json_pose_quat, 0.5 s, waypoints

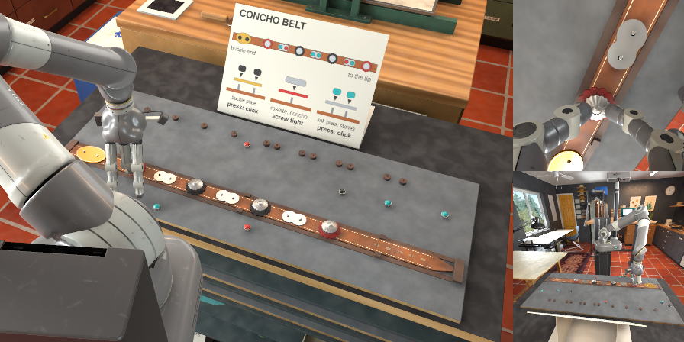R 526 134 49, 0 0 -100, -100 -6 0, 15, tips 0 -20 174, 30 100 174, 0 18 178, -30 100 174. Base. Camera -344 -231 958, 69 5 -73, 7 -100 1
{"arm": {"position": [0.526, 0.134, 0.049], "rotation": [0.002, -0.728, 0.685, -0.001], "gripper": 0.015, "thumb": [0.000, -0.020, 0.174], "index": [0.030, 0.100, 0.174], "middle": [0.000, 0.018, 0.178], "ring": [-0.030, 0.100, 0.174]}, "base": [0.000, 0.000, 0.000]}

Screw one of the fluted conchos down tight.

{"arm": {"position": [0.526, 0.135, 0.047], "rotation": [0.002, -0.615, 0.789, 0.002], "gripper": 0.000, "middle": [0.000, 0.012, 0.176], "ring": [-0.030, 0.101, 0.173]}}
